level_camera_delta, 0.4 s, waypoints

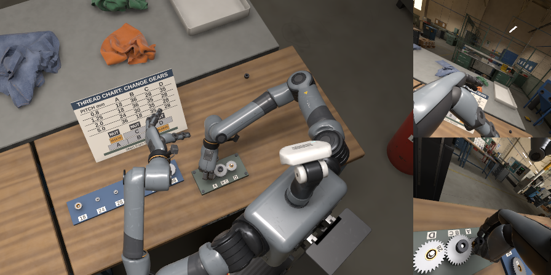R 25 1649 680, 1 100 0, -30 0 -95, 16, tips 17 31 123, 25 64 124, 6 62 124, -13 42 57. L -104 1217 662, 53 45 71, 79 4 -62, 96, tips 17 13 122, 29 -106 123, 6 -107 125, -18 -107 121. Base. Camera 2581, 0 89 45, 100 0 0

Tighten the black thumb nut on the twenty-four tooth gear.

R500501499500572500485t501511497i499494498m500495498r500500500 L500500500 B500500500
